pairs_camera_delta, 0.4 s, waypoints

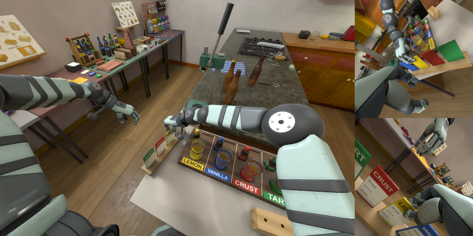R -39 67 660, -10 65 76, -82 -49 31, 2, tips 13 29 105, 20 44 106, 5 44 106, -9 34 56. L -223 22 613, 0 70 71, -99 9 -9, 37, tips 13 -15 104, 20 -64 105, 5 -64 105, -9 -34 55. Base. Camera 641, 0 -70 -71

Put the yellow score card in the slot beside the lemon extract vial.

R: position x=+0 y=-16 z=-16 grip=-2 thumb thumb_x=+6 thumb_y=+37 thumb_z=-23 index index_x=-5 index_y=-20 index_z=-11 middle middle_x=-2 middle_y=-16 middle_z=-12 ring ring_x=+0 ring_y=+0 ring_z=-3 | L: position x=+0 y=+0 z=+0 grip=+1 thumb thumb_x=+0 thumb_y=+0 thumb_z=+0 index index_x=+0 index_y=+0 index_z=+0 middle middle_x=+0 middle_y=+1 middle_z=+0 ring ring_x=+0 ring_y=+0 ring_z=+0 | base forward=+0 left=+0 turn_left=+0.0
